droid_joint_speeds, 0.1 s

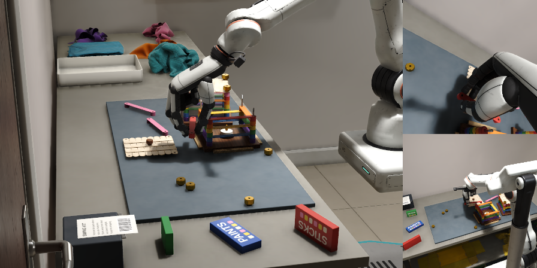R joints -10 11 105 -33 37 28, 679 83 98, -1 0 -100, 98 -19 -1, 12, tips 21 50 177, 34 83 178, 9 83 178, -15 60 79, -31 59 72. Torso joints 374. Base. Camera 981 1706 711, -18 -92 -36, -98 20 0

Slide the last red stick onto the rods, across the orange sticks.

[0.00, -0.20, -0.16, -0.73, 1.00, 0.82, 1.00, 0.000, 0.000, 0.000, 0.000, 0.000, 0.000, 0.000, 0.000, 0.000, 0.000, 0.000, 0.000, 0.000, 0.000, 0.000, 0.000, 0.000, 0.000, 0.00]
